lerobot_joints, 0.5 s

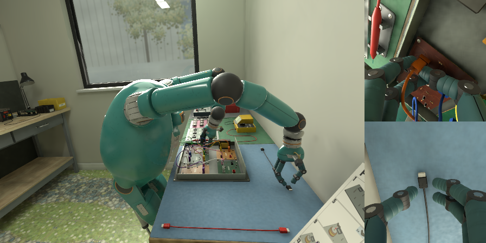R joints 117 50 -123 70 -55 57 28, 599 -233 38, 0 2 -100, -100 -2 0, 20, tips 0 -19 145, 12 18 147, -12 18 147. L joints 116 43 -111 121 -71 73 28, 275 136 29, -34 32 -88, 39 -81 -44, 0, tips 0 0 139, 12 -20 148, -12 3 141. Torso joints 438. Base. Camera 305 -937 501, -13 95 -28, 99 11 -8
{"right_j1.pos": 117.3, "right_j2.pos": 49.6, "right_j3.pos": -123.3, "right_j4.pos": 70.3, "right_j5.pos": -55.3, "right_j6.pos": 57.3, "right_j7.pos": 28.1, "right_grip.pos": 16, "right_thumb_x.pos": 0.0, "right_thumb_y.pos": -19.2, "right_thumb_z.pos": 145.2, "right_index_x.pos": 11.5, "right_index_y.pos": 18.0, "right_index_z.pos": 146.7, "right_middle_x.pos": -11.5, "right_middle_y.pos": 18.0, "right_middle_z.pos": 146.6, "left_j1.pos": 116.2, "left_j2.pos": 42.7, "left_j3.pos": -110.7, "left_j4.pos": 121.0, "left_j5.pos": -71.1, "left_j6.pos": 72.5, "left_j7.pos": 28.3, "left_grip.pos": 0, "left_thumb_x.pos": 0.0, "left_thumb_y.pos": 0.2, "left_thumb_z.pos": 139.2, "left_index_x.pos": 11.5, "left_index_y.pos": -19.9, "left_index_z.pos": 148.3, "left_middle_x.pos": -11.5, "left_middle_y.pos": 2.7, "left_middle_z.pos": 141.2, "t1.pos": 437.9, "forward.pos": 0.0, "left.pos": 0.0, "turn_left.pos": 0.0}

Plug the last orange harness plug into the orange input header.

{"right_j1.pos": 114.2, "right_j2.pos": 47.9, "right_j3.pos": -122.4, "right_j4.pos": 67.0, "right_j5.pos": -55.9, "right_j6.pos": 57.0, "right_j7.pos": 23.9, "right_grip.pos": 10, "right_thumb_x.pos": 0.0, "right_thumb_y.pos": -15.2, "right_thumb_z.pos": 145.2, "right_index_x.pos": 11.5, "right_index_y.pos": 13.5, "right_index_z.pos": 146.7, "right_middle_x.pos": -11.5, "right_middle_y.pos": 13.5, "right_middle_z.pos": 146.6, "left_j1.pos": 116.5, "left_j2.pos": 43.6, "left_j3.pos": -110.4, "left_j4.pos": 121.8, "left_j5.pos": -70.8, "left_j6.pos": 72.6, "left_j7.pos": 28.2, "left_grip.pos": 2, "left_thumb_x.pos": 0.0, "left_thumb_y.pos": 13.5, "left_thumb_z.pos": 144.7, "left_index_x.pos": 11.5, "left_index_y.pos": -13.7, "left_index_z.pos": 145.6, "left_middle_x.pos": -11.5, "left_middle_y.pos": -13.3, "left_middle_z.pos": 145.9, "t1.pos": 437.7, "forward.pos": 0.2, "left.pos": 0.0, "turn_left.pos": 0.0}
